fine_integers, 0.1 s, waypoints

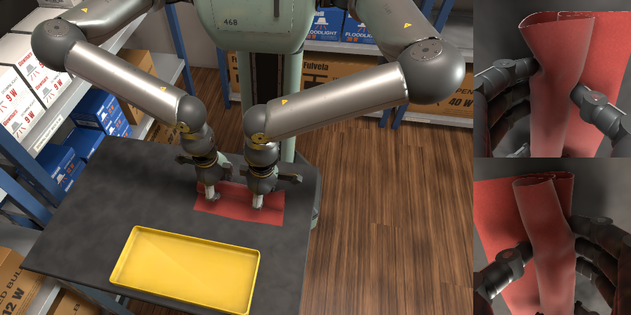R 420 -52 33, -12 5 -99, -99 4 12, 35, tips 0 -25 144, 23 22 145, 0 27 147, -23 26 147. L 425 69 33, -11 -4 -99, 99 -5 -11, 33, tips 0 25 144, 23 -20 145, 0 -25 146, -23 -25 146. Base. Camera 877 170 796, -58 -20 -79, -23 97 -8
42038,-5220,3260,21422,-22267,-1837,3463,0,-2544,14401,2303,2167,14545,0,2689,14664,-2303,2638,14668,42482,6881,3292,-22384,-21297,1732,3271,0,2507,14404,2303,-2017,14519,0,-2535,14637,-2303,-2537,14601,0,0,0

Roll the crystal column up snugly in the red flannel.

42806,-5009,3035,19391,-20499,-5294,1914,0,734,12871,2303,654,14021,0,644,14066,-2303,655,14068,43168,6687,3023,-20266,-19538,5058,1832,0,-466,13080,2303,-817,14136,0,-798,14130,-2303,-803,14127,10,-16,-3
